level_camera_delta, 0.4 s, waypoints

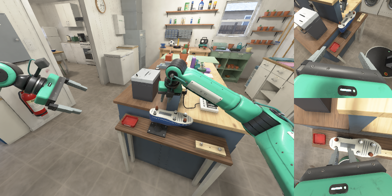R 105 339 488, -7 95 32, 100 9 -3, 29. L -275 245 359, 68 65 34, 16 32 -93, 110. Base. Camera 618, 0 55 83, 100 0 0

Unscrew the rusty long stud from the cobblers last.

R468530541466520496500 L500500500500500500500 B500500500
